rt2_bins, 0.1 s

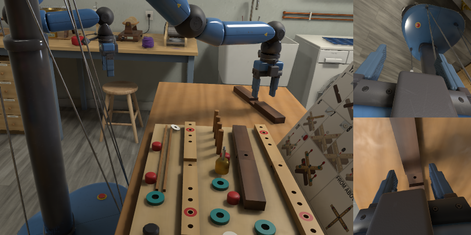R 660 -231 66, 0 0 -100, -99 15 0, 62. L 165 205 74, 0 0 -100, 0 -100 0, 94. Base. Camera -57 -1063 438, 36 83 -42, 92 -39 3

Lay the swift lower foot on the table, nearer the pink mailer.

0 128 128 128 128 128 128 87 128 128 128 128 128 128 0 128 128 128
